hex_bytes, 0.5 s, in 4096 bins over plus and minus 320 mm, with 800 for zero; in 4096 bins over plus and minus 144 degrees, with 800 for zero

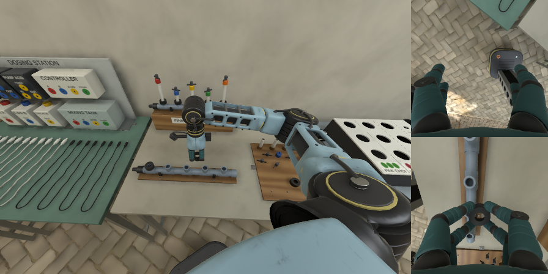R -32 469 335, 0 100 -1, -3 1 100, 14, tips 19 -15 130, 19 15 130, -19 14 130, -19 -14 130. L -462 321 -24, 0 100 0, 87 0 49, 112, tips 19 66 131, 19 -66 131, -19 -66 131, -19 66 131. Base. Head -29 47. Camera 1389, 0 73 68, 100 0 0

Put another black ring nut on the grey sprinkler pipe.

A5B81B7E48047FC6CAFFF8008008008008008008008008008008008008007F9802800800800000800800800800800800800800800800800800800800800800800
